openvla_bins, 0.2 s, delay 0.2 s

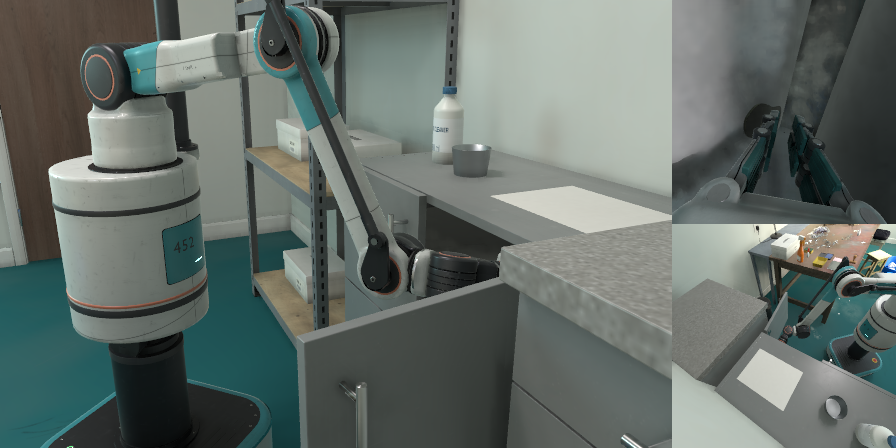R 404 103 992, 91 8 40, 18 -96 -22, 21. Camera 443, -2 -95 -30

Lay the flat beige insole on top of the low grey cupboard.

131 133 131 126 126 133 45
